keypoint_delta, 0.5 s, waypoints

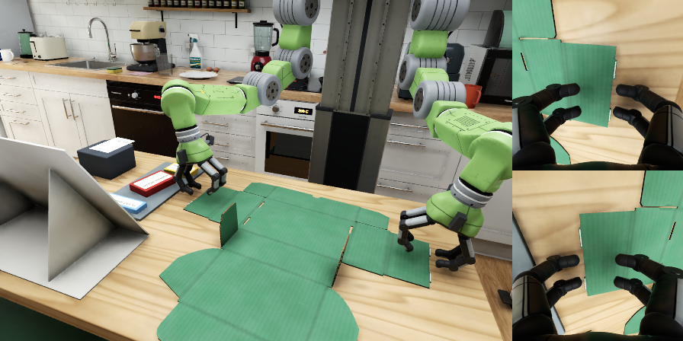R -126 429 743, 23 97 -11, 87 -26 -42, 46, tips 18 -31 131, 18 31 130, -18 31 130, -18 -31 131. L 354 429 513, -23 97 12, 87 26 -42, 46, tips 18 31 131, 18 -31 130, -18 -31 130, -18 31 131. Base. Camera 1309, 1 44 90, 100 -3 0

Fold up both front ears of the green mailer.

R501516500506501497512492493i500500500m500500500r500500500 L497517496494501502489493506t500500499i500500500m500500500r500501500 B500500500
